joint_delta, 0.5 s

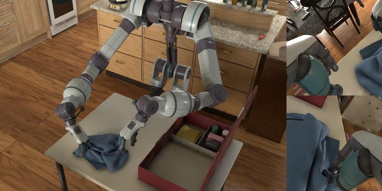R joints 66 12 -41 44 70 -66 -57, 871 -62 50, -1 0 -100, 38 93 0, 0, tips 21 45 153, 30 64 155, 6 61 153. L joints 56 35 -41 89 41 -70 19, 809 203 172, 0 0 -100, -97 26 0, 34, tips 21 -31 153, 30 -85 155, 6 -85 155. Torso joints 551. Base. Camera 1746 852 1360, -68 -41 -60, -52 85 1

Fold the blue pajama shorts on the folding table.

R500500500500500500500539t500482500i500524498m500527500 L500500500500500500500499t500500500i500500500m500500500 B500500500
